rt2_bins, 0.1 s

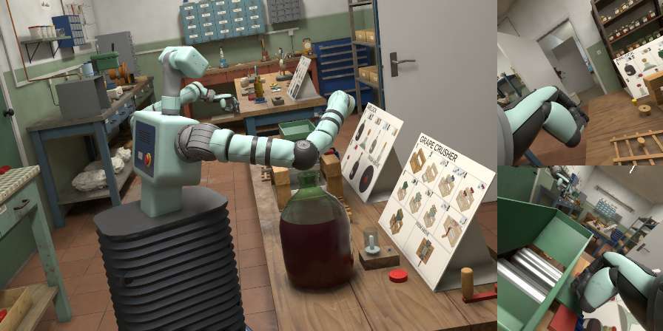R 577 -178 944, -16 26 -95, 42 89 18, 0, tips 18 37 68, 15 37 104, 5 37 63. L 484 312 1029, 31 -40 -86, -92 8 -37, 0, tips 18 -37 67, 15 -39 104, 5 -37 62. Base. Camera -462 -1693 1409, 42 87 -27, 87 -47 -15

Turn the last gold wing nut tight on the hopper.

0 132 131 128 128 128 128 255 128 128 128 128 128 128 128 128 128 128 128 128 128 128 128 255 128 128 128 128 128 128 128 128 128 128 128 128
